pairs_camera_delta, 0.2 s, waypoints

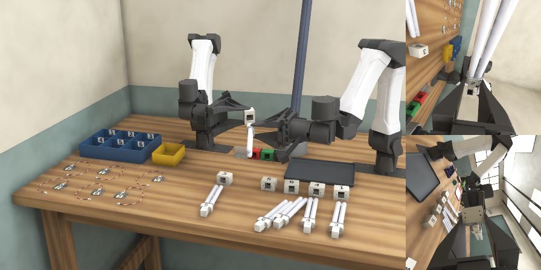R 128 -58 1319, 85 17 -50, -5 -92 -40, 39. L 142 -12 1226, -86 -14 50, -9 -90 -42, 31. Camera 623, -4 -93 -36

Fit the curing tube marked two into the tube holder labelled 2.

R: position x=+0 y=+0 z=+0 grip=-10 | L: position x=+4 y=-2 z=+5 rotation rx=-0.2 ry=-2.9 rz=-1.1 grip=-10
